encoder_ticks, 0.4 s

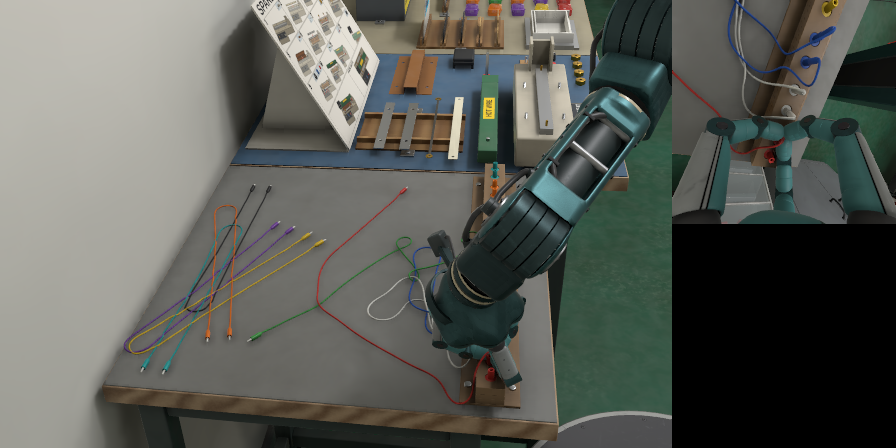R joints -57 24 47 -35 -77 -115, 317 254 30, -24 -33 -91, -97 13 20, 1, tips 0 -9 136, 7 4 135, -9 5 135. Torso joints 833. Base. Camera 349 978 677, 16 -83 -54, -99 -16 -6
1403,2326,2578,1653,1176,735,1,0,-9,136,7,4,135,-9,5,135,833,0,0,2048

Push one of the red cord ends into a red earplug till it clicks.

1403,2287,2687,1660,1121,699,3,0,6,124,-11,-6,118,10,-6,118,833,0,0,2048
